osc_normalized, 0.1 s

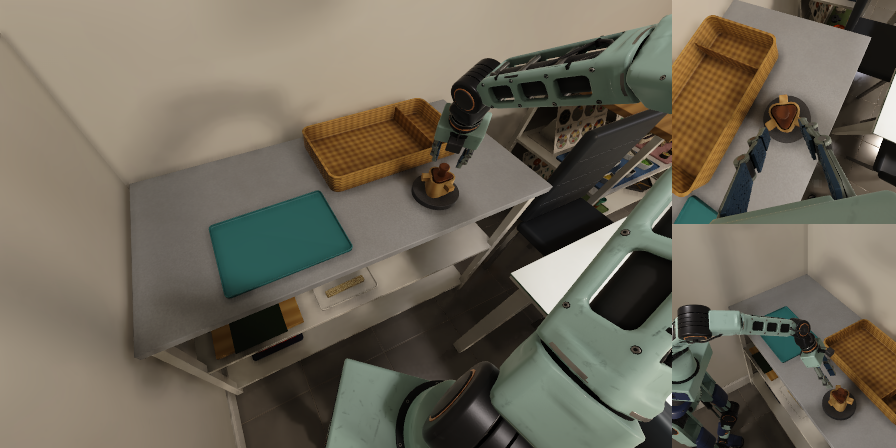R 648 10 191, 44 -9 -89, -19 -98 0, 52. Camera -8 153 696, 58 15 -80, 24 -97 0

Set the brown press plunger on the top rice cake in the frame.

[-0.044, 0.008, 0.045, 0.000, 0.000, 0.000, 0.24]
